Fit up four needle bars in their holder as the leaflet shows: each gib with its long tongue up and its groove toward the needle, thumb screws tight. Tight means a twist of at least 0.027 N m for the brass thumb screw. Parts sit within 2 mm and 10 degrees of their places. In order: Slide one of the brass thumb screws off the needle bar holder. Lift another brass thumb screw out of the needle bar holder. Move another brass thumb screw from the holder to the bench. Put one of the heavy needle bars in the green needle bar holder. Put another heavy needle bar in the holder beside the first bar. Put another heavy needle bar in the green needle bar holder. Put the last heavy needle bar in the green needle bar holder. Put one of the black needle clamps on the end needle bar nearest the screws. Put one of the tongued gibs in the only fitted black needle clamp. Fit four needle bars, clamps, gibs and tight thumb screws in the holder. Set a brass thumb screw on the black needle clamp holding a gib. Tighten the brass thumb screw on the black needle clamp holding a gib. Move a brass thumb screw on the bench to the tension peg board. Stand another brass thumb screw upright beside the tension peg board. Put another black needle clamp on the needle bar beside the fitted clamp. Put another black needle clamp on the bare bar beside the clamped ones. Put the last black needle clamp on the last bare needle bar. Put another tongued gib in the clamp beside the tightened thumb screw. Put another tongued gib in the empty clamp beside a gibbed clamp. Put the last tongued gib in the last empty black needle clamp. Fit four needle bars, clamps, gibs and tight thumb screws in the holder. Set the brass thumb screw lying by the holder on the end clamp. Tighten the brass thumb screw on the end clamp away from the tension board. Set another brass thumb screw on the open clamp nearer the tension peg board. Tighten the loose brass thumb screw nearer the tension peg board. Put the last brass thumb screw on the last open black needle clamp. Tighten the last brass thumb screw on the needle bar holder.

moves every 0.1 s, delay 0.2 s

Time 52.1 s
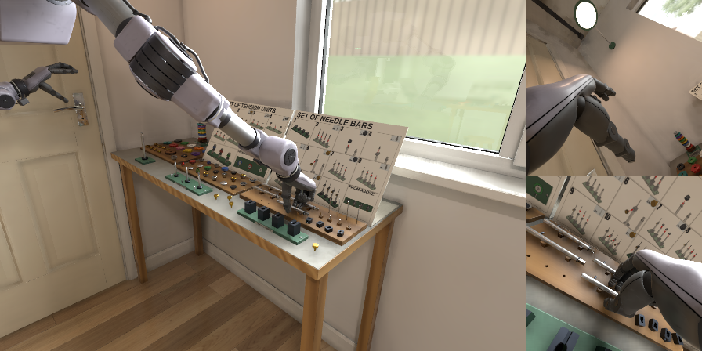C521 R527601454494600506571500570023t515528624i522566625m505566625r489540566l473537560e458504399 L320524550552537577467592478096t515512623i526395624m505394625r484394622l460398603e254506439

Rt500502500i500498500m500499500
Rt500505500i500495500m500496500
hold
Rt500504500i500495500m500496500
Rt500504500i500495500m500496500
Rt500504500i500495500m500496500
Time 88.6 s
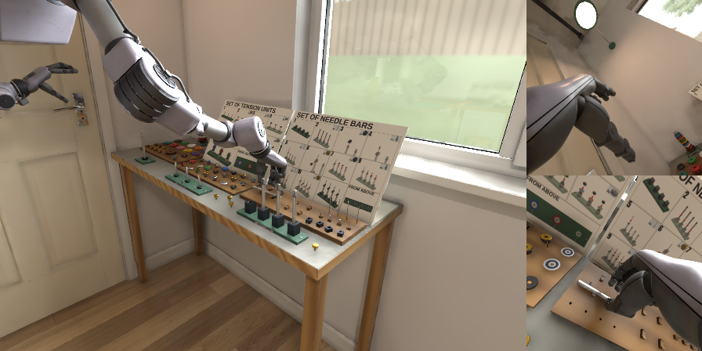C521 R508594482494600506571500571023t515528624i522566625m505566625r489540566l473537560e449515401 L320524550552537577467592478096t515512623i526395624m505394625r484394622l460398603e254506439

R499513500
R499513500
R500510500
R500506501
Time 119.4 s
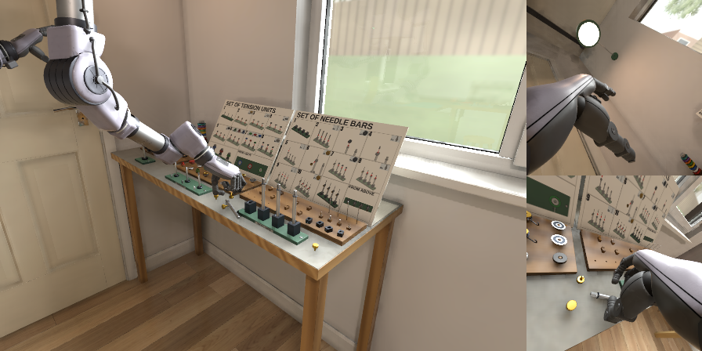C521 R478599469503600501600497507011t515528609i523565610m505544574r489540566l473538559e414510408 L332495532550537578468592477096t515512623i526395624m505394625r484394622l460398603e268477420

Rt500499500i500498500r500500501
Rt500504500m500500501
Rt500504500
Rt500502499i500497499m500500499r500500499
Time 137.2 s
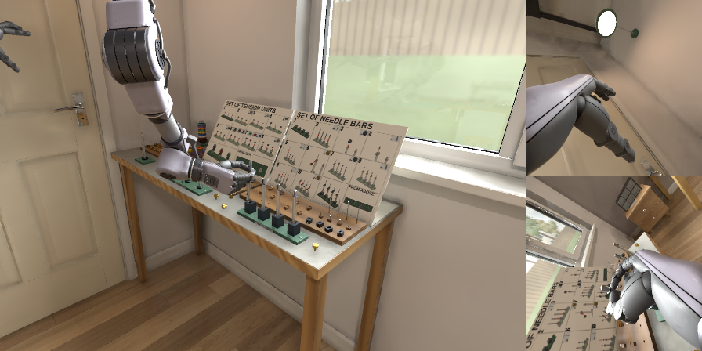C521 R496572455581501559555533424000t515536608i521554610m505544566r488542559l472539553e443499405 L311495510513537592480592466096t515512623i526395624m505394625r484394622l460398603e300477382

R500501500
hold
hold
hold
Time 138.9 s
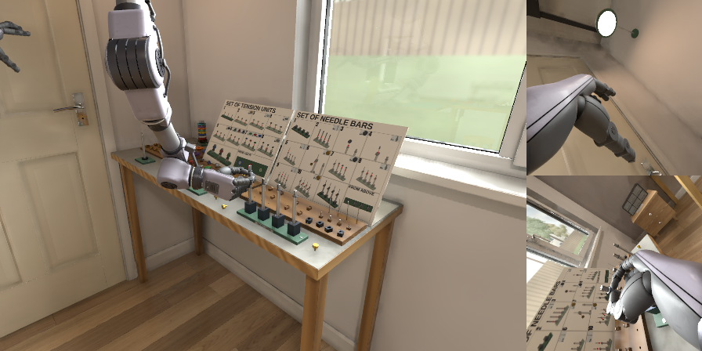C521 R496576455581498559558525422000t515536608i521554610m505544566r488542559l472539553e441503411 L311495510513537592480592466096t515512623i526395624m505394625r484394622l460398603e300477382

R500504500500500500500
R500503500
hold
hold
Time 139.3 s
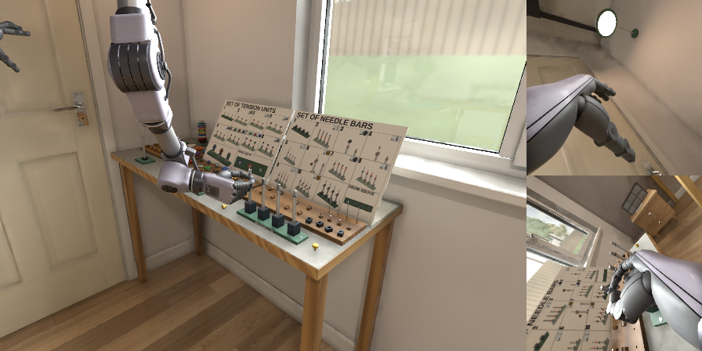C521 R496579456581498559558525422000t515536608i521554610m505544566r488542559l472539553e441504413 L311495510513537592480592466096t515512623i526395624m505394625r484394622l460398603e300477382

hold
Rt501501499i500498499
Rt501500500i500499500
Rt500499500i500501500
hold
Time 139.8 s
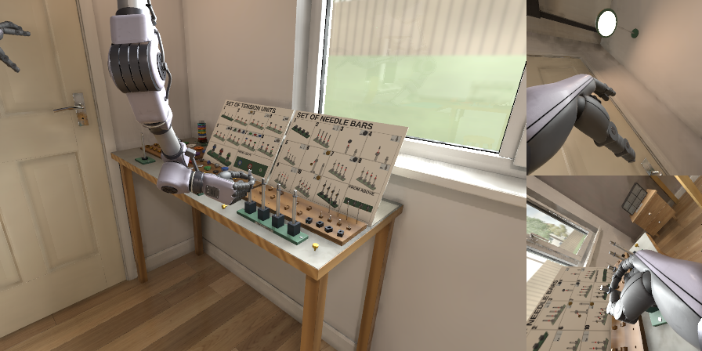C521 R496579455581498559558525422000t515536608i521554610m505544566r488542559l472539553e441504414 L311495510513537592480592466096t515512623i526395624m505394625r484394622l460398603e300477382

Rt500499500i500502500
Rt500496500i501505500m500500503r500499502l500499502
Rt500493500i501508500m500500505r500499505l500499504
Ri501507500m500500506r500499505l500499504
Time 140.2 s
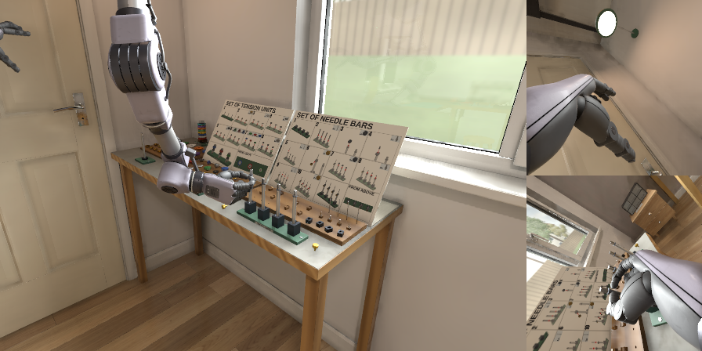C521 R496579455581498559558525422000t515534608i522556610m505544566r488542559l472539553e441504414 L311495510513537592480592466096t515512623i526395624m505394625r484394622l460398603e300477382

Rt500497500m500500505r500499504l500499504
Ri500502500r500499503
hold
Rm500500501l500500501
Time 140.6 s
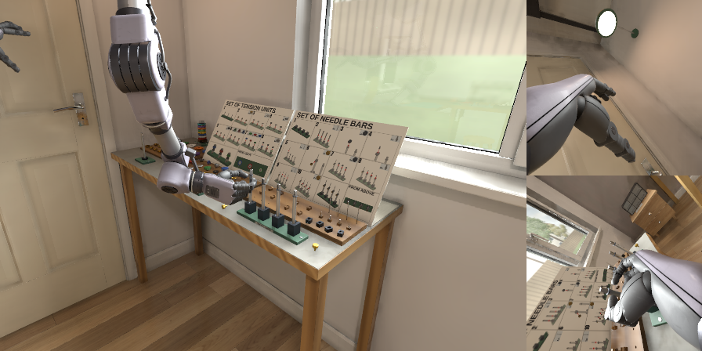C521 R496579455581498559558525422010t515528608i522564610m505544573r489540565l473538559e441504414 L311495510513537592480592466096t515512623i526395624m505394625r484394622l460398603e300477382

R499500499
R497500498
R494500495
R491500493
R489500491
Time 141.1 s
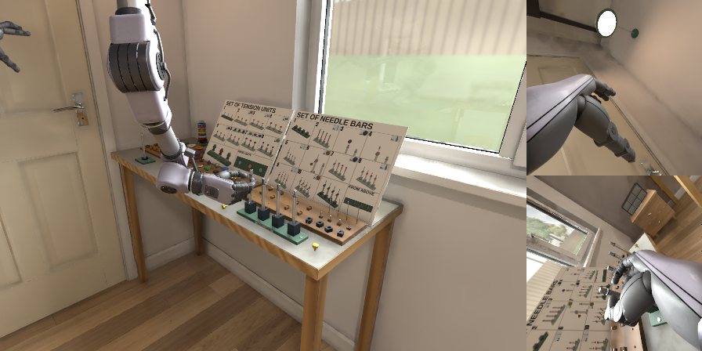C521 R496579455581498559558525422010t515528608i522564610m505544574r489540566l473538560e440504414 L311495510513537592480592466096t515512623i526395624m505394625r484394622l460398603e300477382

R488500491
R490501492
R493501495
R496500497
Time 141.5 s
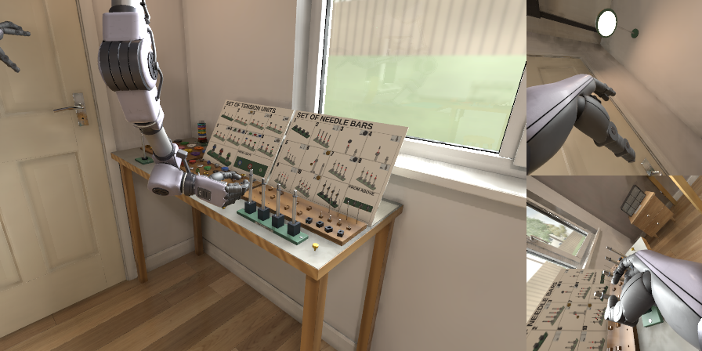C521 R491579451581498559558525422010t515528608i522564610m505544574r489540566l473538560e437503412 L311495510513537592480592466096t515512623i526395624m505394625r484394622l460398603e300477382

hold
hold
hold
B500500499
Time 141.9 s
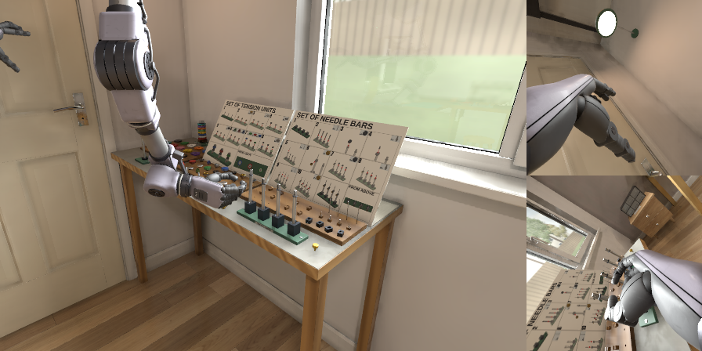C521 R489579450581498559558525422010t515528608i522564610m505544574r489540566l473538560e436503411 L311495510513537592480592466096t515512623i526395624m505394625r484394622l460398603e300477382

B500500491
B500500477
B500500461
B500500447
B500500435
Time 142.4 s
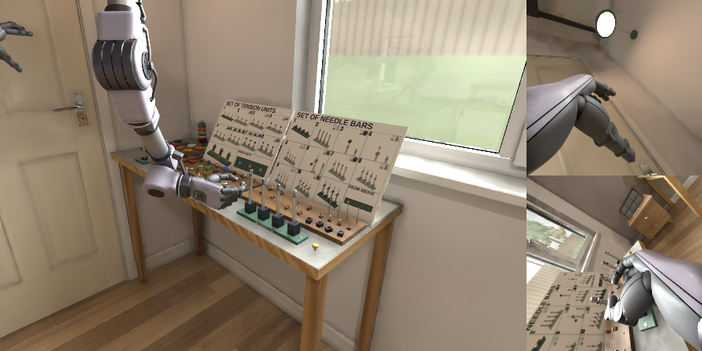C521 R490579447582498557555525421010t515528608i522564610m505544574r489540566l473538560e435503409 L314495512516537592479592466096t515512623i526395624m505394625r484394622l460398603e299477384

B499500429
B499500427
B500500430
B500500436
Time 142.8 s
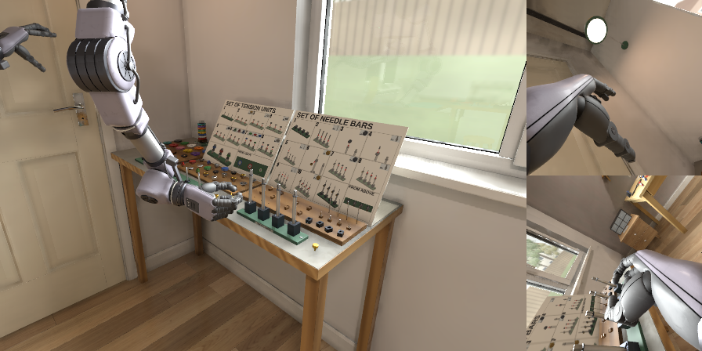C521 R489579427591498541541525412010t515528608i522564610m505544574r489540566l473538560e429503400 L327495522531537587474592471096t515512623i526395624m505394625r484394622l460398603e290477398

B500500447
B500500461
B500500476
hold
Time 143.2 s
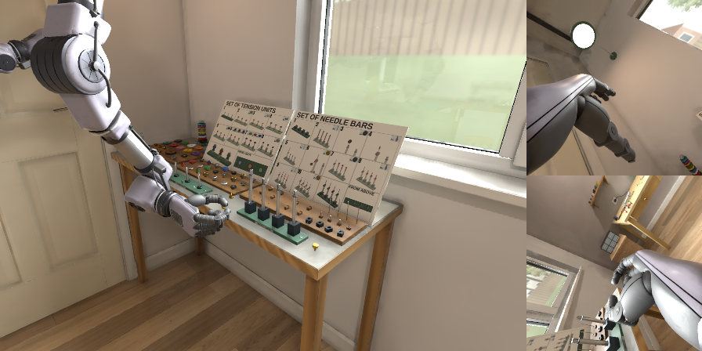C521 R485579406597498524524525406010t515528608i522564610m505544574r489540566l473538560e420503390 L344495530547537580469592476096t515512623i526395624m505394625r484394622l460398603e284477415

hold
hold
hold
hold
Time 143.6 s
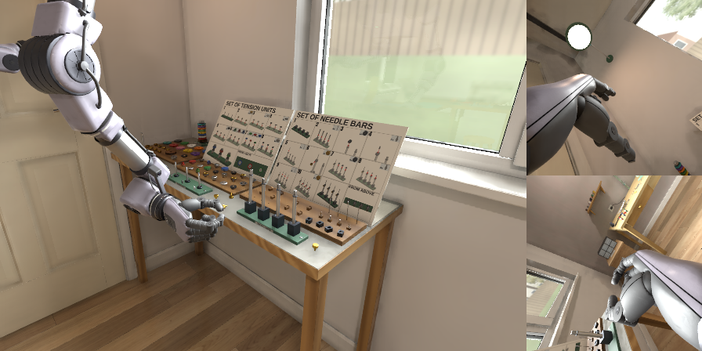C521 R484579401598498520519525405010t515528608i522564610m505544574r489540566l473538560e418503389 L348495531551537578468592477096t515512623i526395624m505394625r484394622l460398603e283477419

Rt500500501i500501501
Rt500496506i501507508
Rt500484515i502521516
Rt500471515i503530514
Rt501469508i503530505
Rt500477501i501517500
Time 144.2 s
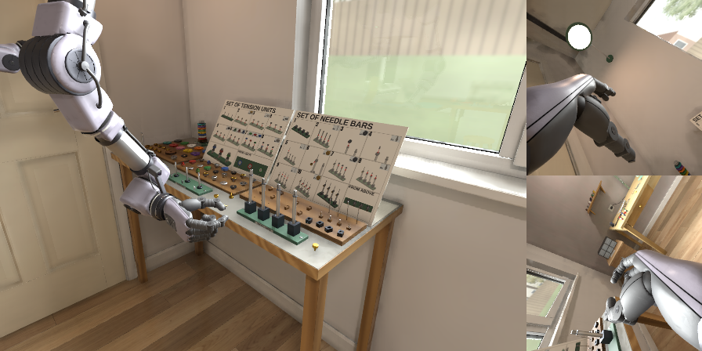C521 R484579402598498520519525405020t515523616i523574620m505544574r489540566l473538560e418503389 L347495531551537578468592477096t515512623i526395624m505394625r484394622l460398603e283477419

Ri501509498
Rt499494499
Rt500497499
hold
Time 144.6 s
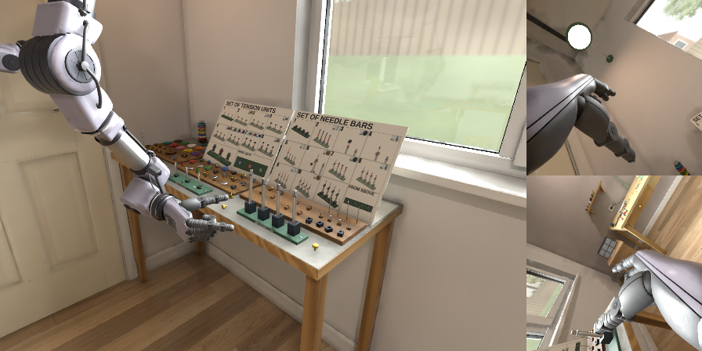C521 R484579401598498520519525405068t515490624i526603625m505544574r489540566l473538560e418503389 L347495531551537578468592477096t515512623i526395624m505394625r484394622l460398603e283477419

R500499502501499500500t500503501i500499500
R501496508503497500500t500507501i499495500
R502492517506494500500t500510502i499493500
R504487529510490499500t500511501i499494499
R506483540513486498500t500511500
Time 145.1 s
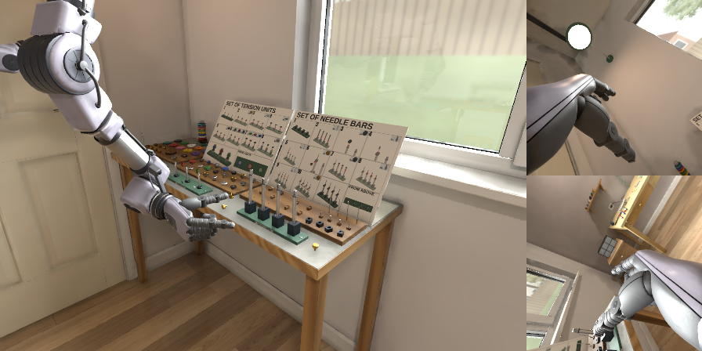C521 R484579403598497521521527406064t515491624i525597627m505544574r489540566l473538560e418503388 L347495531551537578468592477096t515512623i526395624m505394625r484394622l460398603e283477419

R507478550515482498500t500509500i500496499
R506475554516480499500t500508499i499493499
R504473555516479499500t500509500i499491500
R503471556514478498500t500510500i499490500
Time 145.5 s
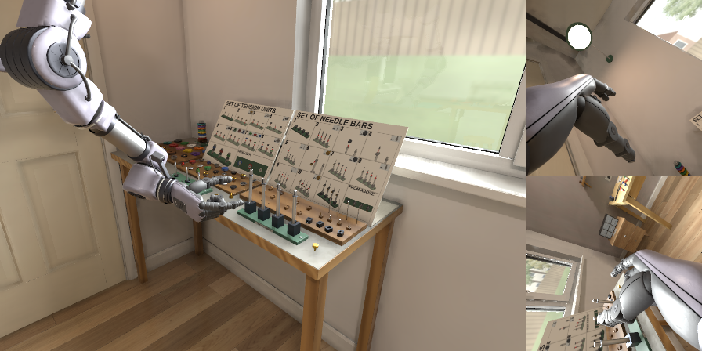C521 R486572419592490538538542417047t515505625i524590626m505544574r489540566l473538560e414500385 L347495531551537578468592477096t515512623i526395624m505394625r484394622l460398603e283477419

R501470555512478497500t500510500i499490500
R498469555511478498500t500508500i499489500
R496469554509478498500t500507500i499489500
R494467555508477497500t500508500i499489500
